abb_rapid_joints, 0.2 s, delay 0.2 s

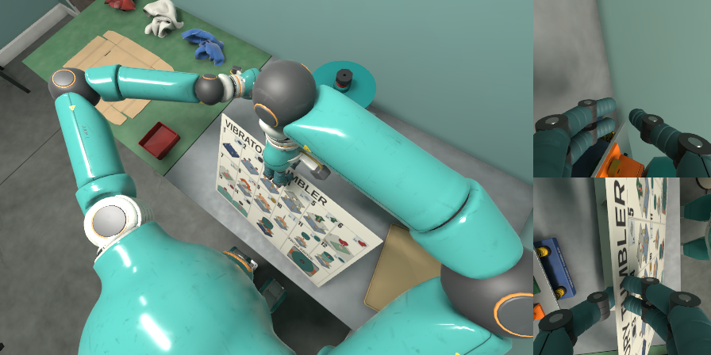R joints 147 44 -72 97 -57 100 94, 389 19 268, 0 0 -100, -100 7 0, 1, tips 0 -9 145, 12 8 146, -12 8 146. L joints 117 93 -94 119 -144 30 74, 648 244 136, 83 -30 -47, 44 -15 88, 13, tips 0 16 145, 12 -14 147, -12 -14 147. Torso joints 354. Base. Camera 253 -94 728, 20 28 -94, 62 -78 -10
T_ROB_R: MoveAbsJ [147.0,43.9,-71.6,96.7,-57.4,100.3,94.4], vmax, fine, tool0;
T_ROB_R: g_MoveTo 0.5;
T_ROB_R: Set_thumb [0.0,-9.4,144.8];
T_ROB_R: Set_index [11.5,8.2,146.1];
T_ROB_R: Set_middle [-11.5,8.2,146.2];
T_ROB_L: MoveAbsJ [116.7,93.3,-93.8,118.8,-144.5,29.8,73.6], vmax, fine, tool0;
T_ROB_L: g_MoveTo 13.1;
T_ROB_L: Set_thumb [0.0,15.8,145.4];
T_ROB_L: Set_index [11.5,-14.4,146.6];
T_ROB_L: Set_middle [-11.5,-14.4,146.6];
Set_torso [353.8];
Set_base [0.0,0.0,0.0];

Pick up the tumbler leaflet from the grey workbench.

T_ROB_R: MoveAbsJ [151.9,44.0,-69.8,101.4,-51.5,99.4,101.3], vmax, fine, tool0;
T_ROB_R: g_MoveTo 0.0;
T_ROB_R: Set_thumb [0.0,5.1,138.4];
T_ROB_R: Set_index [11.5,-1.8,142.1];
T_ROB_R: Set_middle [-11.5,-2.7,141.3];
T_ROB_L: MoveAbsJ [116.6,93.3,-93.8,118.8,-144.6,29.8,73.7], vmax, fine, tool0;
T_ROB_L: g_MoveTo 13.3;
T_ROB_L: Set_thumb [0.0,16.1,145.5];
T_ROB_L: Set_index [11.5,-14.8,146.8];
T_ROB_L: Set_middle [-11.5,-14.8,146.8];
Set_base [-0.1,0.0,0.0];
